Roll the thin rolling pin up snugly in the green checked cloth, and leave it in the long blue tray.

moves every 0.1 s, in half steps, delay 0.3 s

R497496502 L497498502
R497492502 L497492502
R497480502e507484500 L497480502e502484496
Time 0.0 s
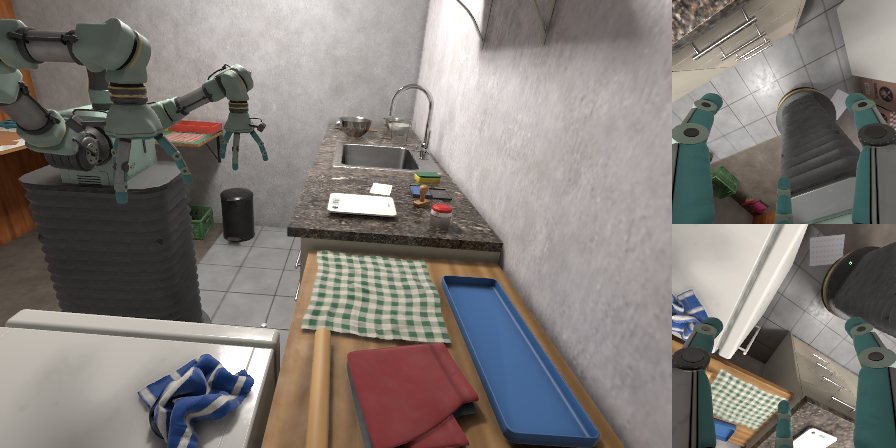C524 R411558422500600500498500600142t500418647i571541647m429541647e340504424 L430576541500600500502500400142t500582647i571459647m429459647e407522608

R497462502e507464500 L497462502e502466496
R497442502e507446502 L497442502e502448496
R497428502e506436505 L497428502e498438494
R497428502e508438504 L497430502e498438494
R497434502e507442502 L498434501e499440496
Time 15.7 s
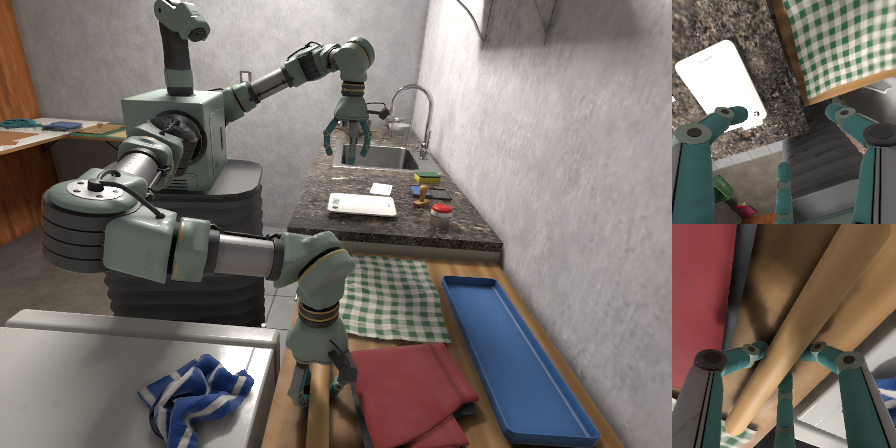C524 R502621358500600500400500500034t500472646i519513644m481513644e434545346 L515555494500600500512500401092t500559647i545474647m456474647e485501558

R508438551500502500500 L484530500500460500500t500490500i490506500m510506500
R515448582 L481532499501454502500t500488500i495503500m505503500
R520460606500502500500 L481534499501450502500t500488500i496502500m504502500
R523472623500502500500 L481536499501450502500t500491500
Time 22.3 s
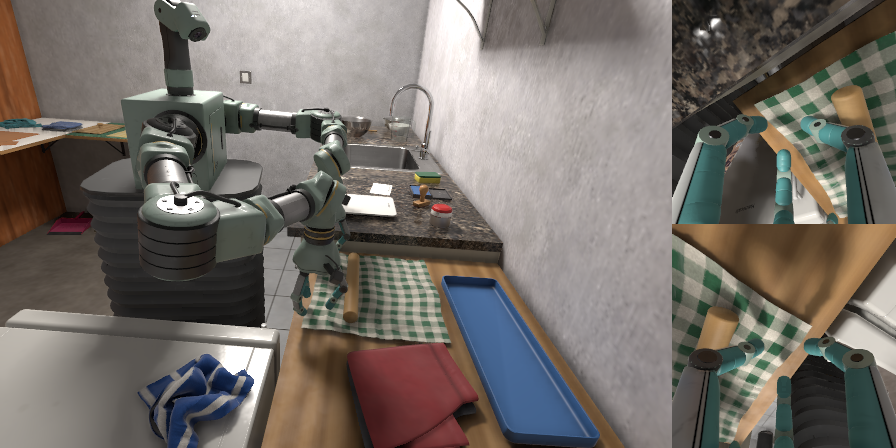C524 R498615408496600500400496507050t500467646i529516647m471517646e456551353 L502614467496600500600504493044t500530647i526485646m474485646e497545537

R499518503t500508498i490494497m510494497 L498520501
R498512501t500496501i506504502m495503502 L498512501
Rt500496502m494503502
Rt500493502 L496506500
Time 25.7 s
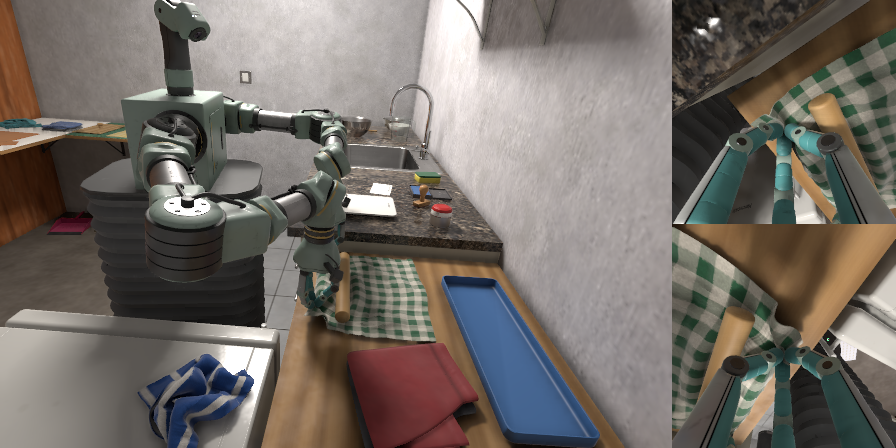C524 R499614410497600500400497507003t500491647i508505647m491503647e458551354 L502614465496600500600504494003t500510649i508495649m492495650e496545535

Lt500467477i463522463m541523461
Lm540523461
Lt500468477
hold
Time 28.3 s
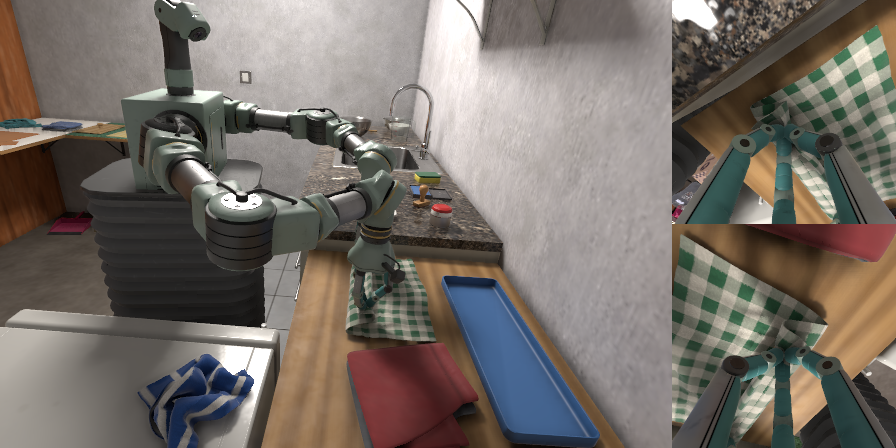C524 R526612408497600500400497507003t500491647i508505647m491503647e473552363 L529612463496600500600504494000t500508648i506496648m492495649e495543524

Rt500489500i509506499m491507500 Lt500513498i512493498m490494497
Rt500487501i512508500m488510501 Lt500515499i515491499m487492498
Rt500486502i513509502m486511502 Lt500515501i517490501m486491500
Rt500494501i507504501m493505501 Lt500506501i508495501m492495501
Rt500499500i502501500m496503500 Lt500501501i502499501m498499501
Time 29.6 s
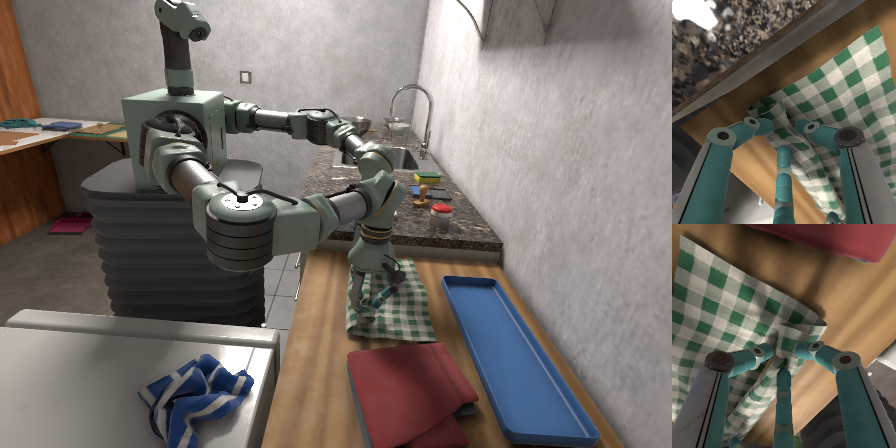C524 R526612408496600500400496507030t500477647i520512646m480512646e473552363 L529612463496600500600504494030t500523647i520489647m480488647e495543524

R504480502 L501482502
R504472507500500493500 L494476501499500494500
R504466511498500485500 L482472501496500489500
R506470518498500473500 L464478502491500480500
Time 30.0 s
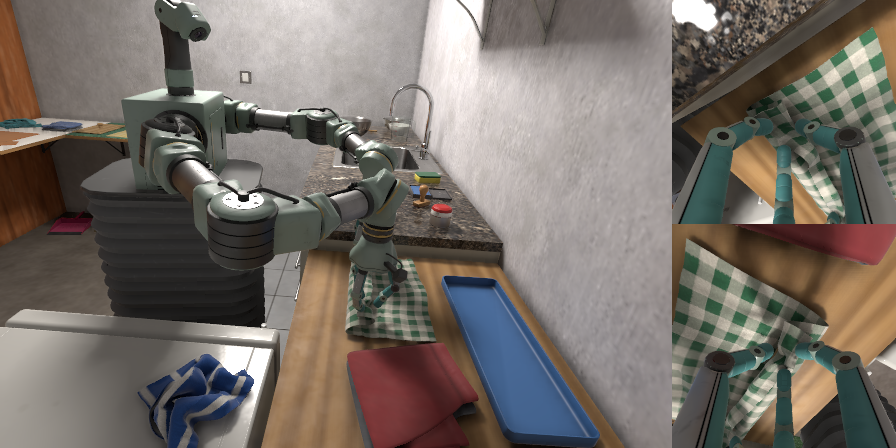C524 R527611408496600500400496507030t500477647i520512646m480512646e473552364 L530611463496600500600504494030t500523647i520489647m480488647e494543523

R504476523498500464500 L445486502486500471500e513506574
R504484528497500458500 L432496502482500464500e511512579
R504488530496500454500 L424504500481500463500
R505490532497500451500 L424514500482500464500
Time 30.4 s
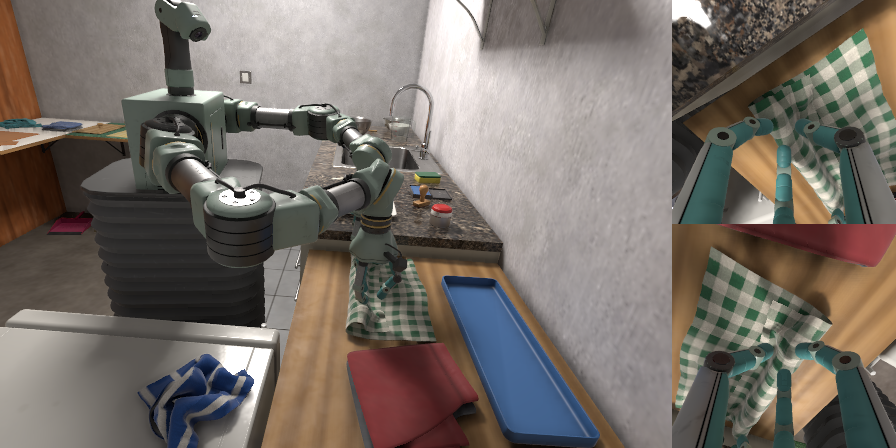C524 R528607409505600499400505507030t500477647i520512646m480512646e473550363 L528608463503600498600497494030t500523647i520489647m480488647e495540527

R506490531497500451500 L427520501482500469500
R506490531497498451500 L439526503486500476500
R505494532497498451500 L454530504488500484500
R498496533497500451500 L472534504494500490500
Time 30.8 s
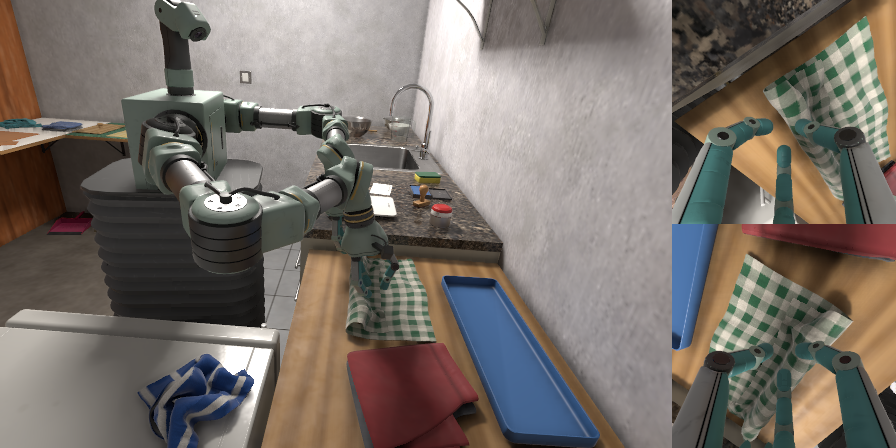C524 R530606414530595497405530506030t500477647i520512646m480512646e469552361 L517609463523597488597476495030t500523647i520489647m480488647e497542539

R496498533497500451500 L486534504
R491498533498500453500 L497528502
R489500532497500451500 L498522501
R489502532497500451500
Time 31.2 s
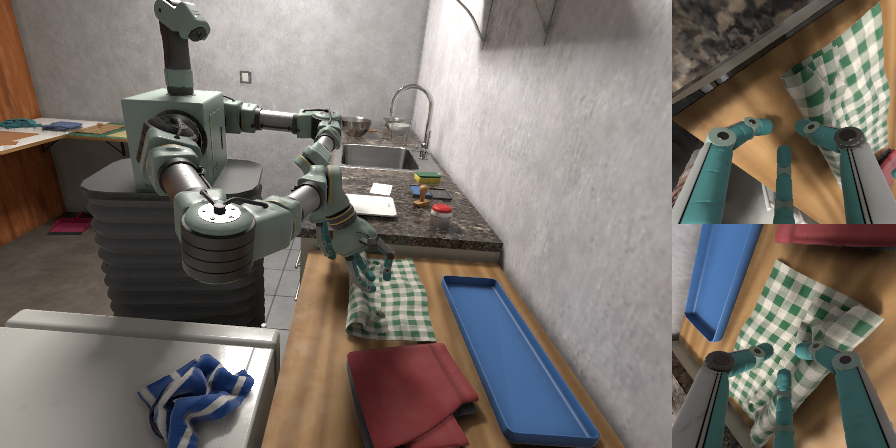C524 R531605418554584496416554505030t500477647i520512646m480512646e466555359 L510614463532593482594467497030t500523647i520489647m480488647e497546542

R489502532497500451500 L498504501
R489502532497498451500
R487502533497498451500
R486502531497500451500
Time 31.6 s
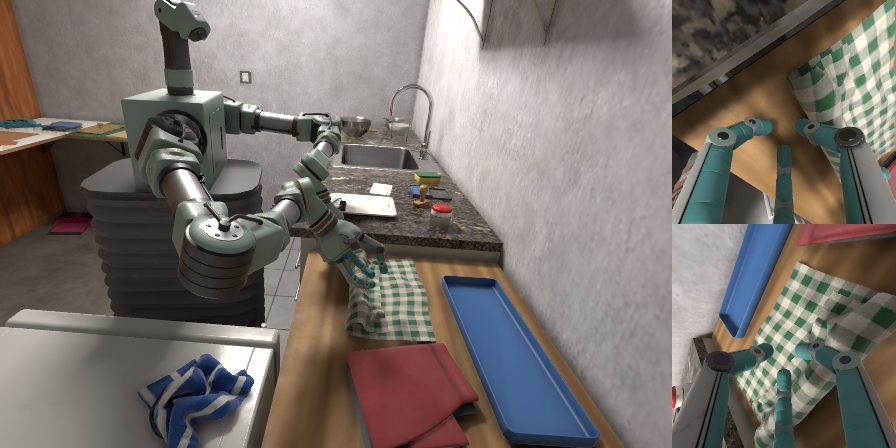C524 R531605423574567495433574504030t500477647i520512646m480512646e465561360 L511618463533593482594466497030t500523647i520489647m480488647e497549542

R483502531497500451500
R484502528497500451500
R483502526496500454500
R487500521499500462500
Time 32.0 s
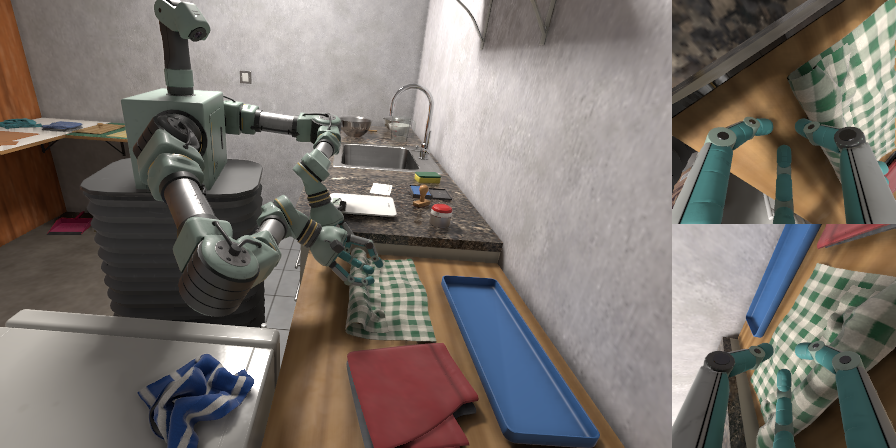C524 R529605428589545494455589503030t500477647i520512646m480512646e464571362 L511618463533593482594466497030t500523647i520489647m480488647e497549542

R489498518499500470500
R493498511499500482500
hold
hold
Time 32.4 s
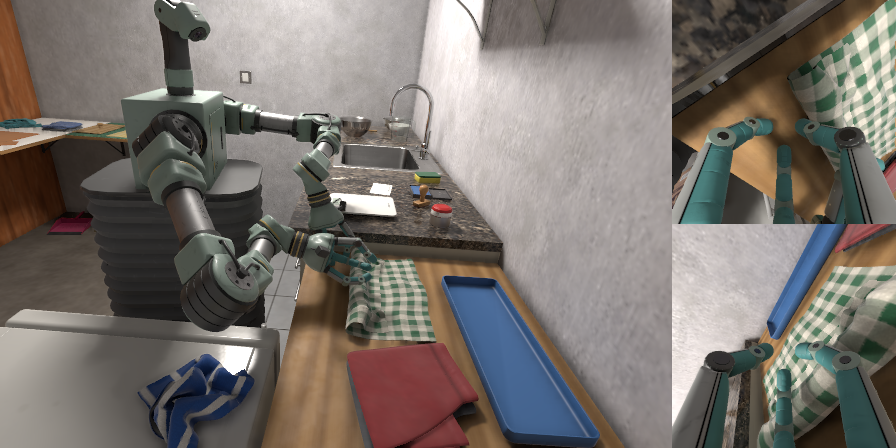C524 R528605431597523494477597501030t500477647i520512646m480512646e463581366 L510618463533593482594466497030t500523647i520489647m480488647e497549542

hold
hold
R501516502e506498503 Lt500495500i496502500m504502500
R504532502
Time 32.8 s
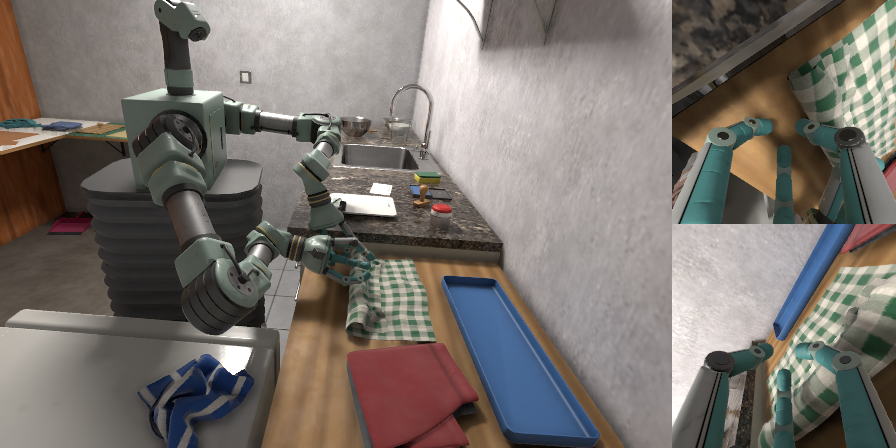C524 R527605432598518493482598501030t500477647i520512646m480512646e462584367 L511618463533593482594466497030t500523647i520489647m480488647e497549542

R505538501 L501498502t500495500i496502500m504502500
R508530502 L510500501t500495500i496503500m504503500
R522516501 L532502500t500495500i496503500m504503500
R541508499 L556504497t500495500i495503500m504503500
R568504498i499504501 L568504498498500497500t500495500i495502500m505502500
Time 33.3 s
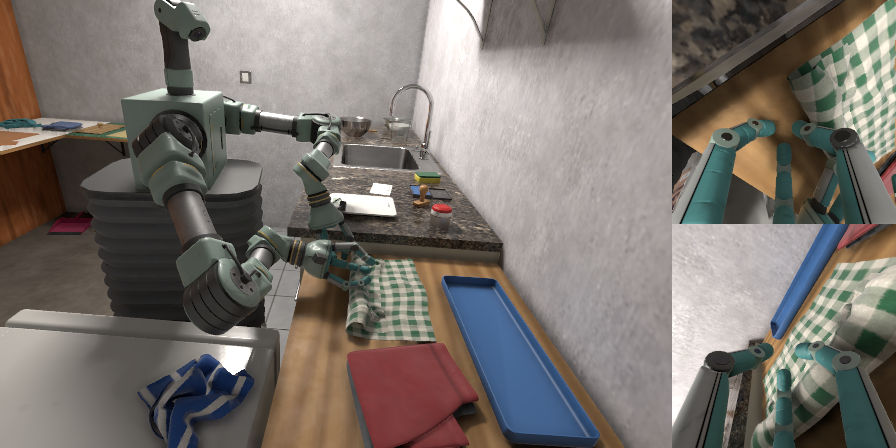C524 R528609432598517493483598501030t500477647i520512646m480512646e463585368 L511618463533593482594466497022t500519647i517490647m483490647e497549542

R589502495i499505501m500505501 L565504497497500495500t500495500i495502500m505502500
R603506494i499506501m500506501 L559500498496500493500t500495500i495503500m505502500
R603508494i499506501m500507501e542474517 L553498499495500491500t500495500i495503500m505503500
R591512494i499506501m500508501 L544496500t500495500i495503500m505503500
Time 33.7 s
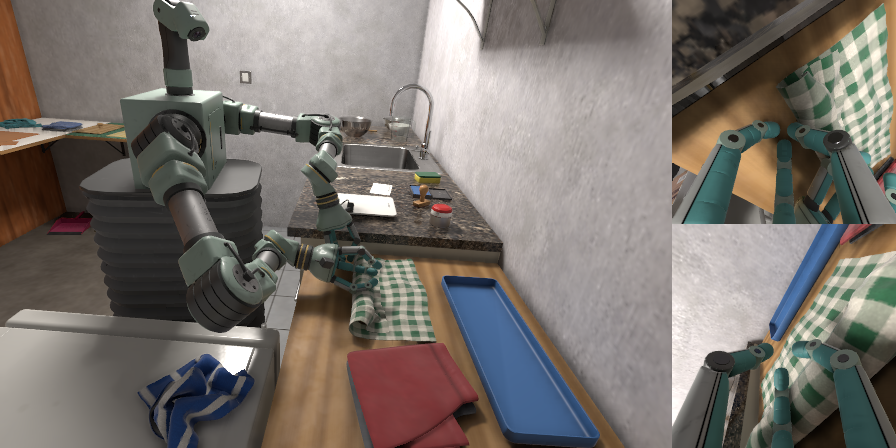C524 R533610432598517493483599501027t500477647i520507646m481507646e465584369 L517619463533593482594466497011t500513647i512493647m488493647e497550542

R573512495i500507501 L535498501496500493500t500495500i495503500m505503500
R544500496i500507500m500506500 L522498499t500498499i497502499m503502499
R515482498 Lt500494497i493504496m506504496
R478468501m501503500 Lt500495498i494504497m505503497
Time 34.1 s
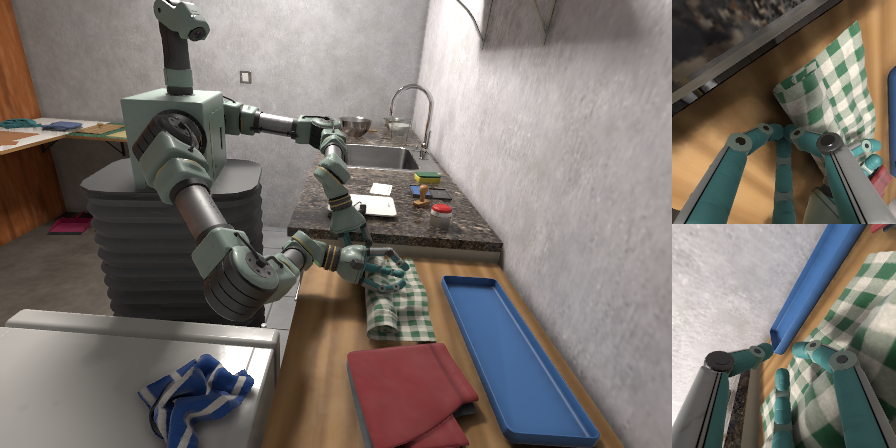C524 R549610431598518493482598501028t500477647i519509647m480510647e471579371 L527619462536591480593463498001t500507647i507496648m492495647e496552542

R449462504 Lt500489495i487508492m513508492
R422478506i501498500m500497500 Lt500479487i474515480m525515481
R414500508i501496500m500496500 Lt500470478i464521465m535521466
R434522506 Lt500470477i464521464m535521465
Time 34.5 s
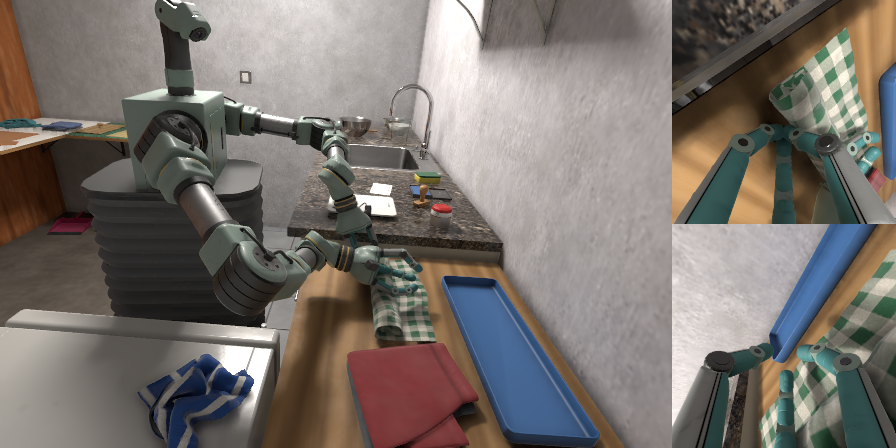C524 R555609430598519493481598501032t500477647i519515647m480516647e473578372 L530619462538590479592461498000t500507648i506496648m493496648e496552542

R465530504
R503524501m500499500e506506506 L504498502499500498500t500471478
R531514501e518494511 L512498500
R561508497i499503500e529484513 L526498501497500495500
